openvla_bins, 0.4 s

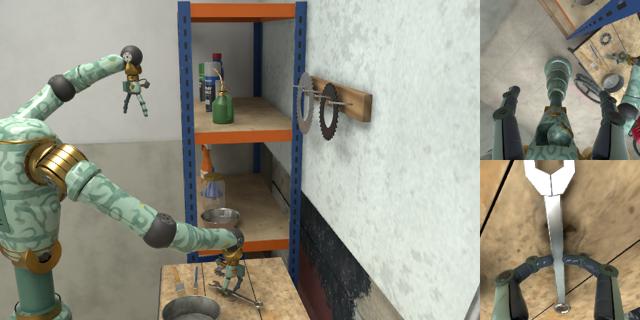R -20 390 1337, 0 96 27, 63 -21 74, 8, tips 0 -11 84, 0 7 85. L -332 -151 1444, 0 96 27, 80 16 -58, 83, tips 0 50 96, 0 -49 97. Camera 749, 0 -96 -27

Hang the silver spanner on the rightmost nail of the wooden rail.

128 125 127 128 128 128 0 128 128 128 128 128 128 128 128 128 128 128 128 255 128 128 128 128 128 128
